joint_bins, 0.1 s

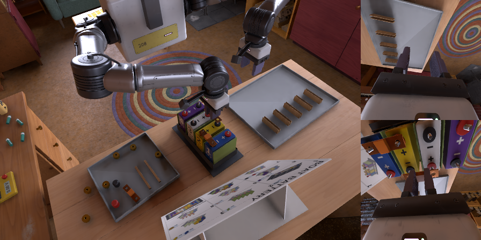R joints 105 14 -105 90 -75 79 -22, 524 -1 158, 0 0 -100, -100 -8 0, 17. L joints 111 48 -103 116 -76 87 -19, 457 206 208, 0 0 -100, -100 -9 0, 47. Torso joints 479. Base. Camera 954 -295 799, -57 23 -79, 48 87 -10

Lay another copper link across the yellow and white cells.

127 128 127 128 127 127 128 0 128 128 128 128 128 128 128 127 128 128 128 128
